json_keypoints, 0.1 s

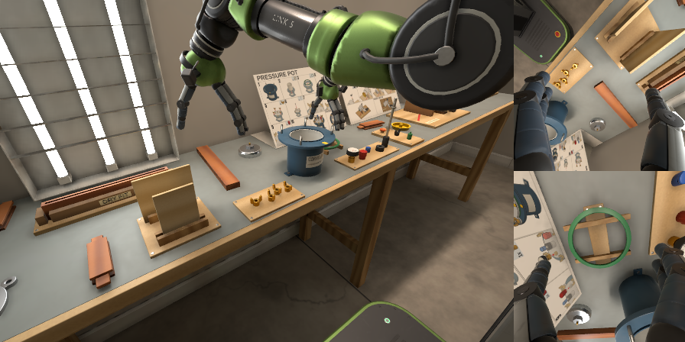R 596 -180 104, -1 1 -100, -100 8 1, 126, tips 0 -78 143, 12 80 142, -12 80 142. L 462 336 243, 0 0 -100, 74 67 0, 126, tips 0 75 145, 12 -74 147, -12 -74 147. Base. Camera -40 537 428, 73 -46 -50, -55 -83 -4
{"right": {"points": [596.8, -180.1, 224.3, 668.6, -185.6, 103.6, 523.0, -173.4, 105.0], "thumb": [0.0, -77.8, 143.2], "index": [11.5, 79.6, 142.5], "middle": [-11.5, 80.0, 142.3]}, "left": {"points": [462.2, 336.4, 362.7, 516.7, 384.9, 242.7, 408.2, 287.1, 242.8], "thumb": [0.0, 75.2, 145.4], "index": [11.5, -74.1, 146.5], "middle": [-11.5, -74.1, 146.5]}, "base": [0.0, 0.0, 0.000]}

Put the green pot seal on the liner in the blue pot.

{"right": {"points": [595.8, -179.4, 189.5, 668.2, -185.6, 69.3, 522.6, -173.4, 69.7], "thumb": [0.0, -83.1, 140.7], "index": [11.5, 81.9, 142.4], "middle": [-11.5, 81.8, 142.3]}, "left": {"points": [462.0, 336.5, 362.7, 516.6, 384.9, 242.7, 408.0, 287.1, 242.8]}, "base": [0.1, 0.0, 0.000]}
